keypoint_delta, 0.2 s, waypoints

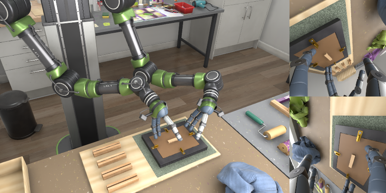R 102 706 681, 36 82 -45, -50 58 64, 126, tips 0 -75 145, 12 75 146, -12 78 145. L 213 710 719, -45 78 -43, 5 -46 -89, 126, tips 0 75 145, 12 -64 150, -12 -74 146. Base. Camera 809, 1 60 80, 100 -1 0

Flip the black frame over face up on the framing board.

R432504494532479518517498485t500500500i500500501m500496501 L491495532539493484538515471i500490496m500499500 B500500500
